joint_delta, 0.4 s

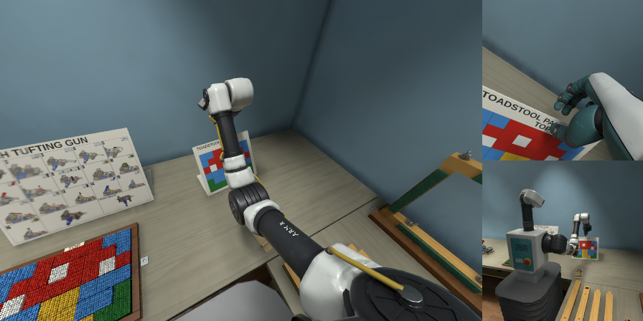R joints 60 0 87 0 -103 0, 646 -227 230, 0 0 -100, 100 0 0, 19, tips 15 30 125, 24 64 125, 6 64 125, -10 41 66, -22 39 60. Torso joints 258. Base. Head -26 38. Camera 124 -40 600, 64 -34 -69, -43 -90 5

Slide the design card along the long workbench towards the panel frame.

R510501497502493499501t500500500i500500500m500500500r500500500l500500500
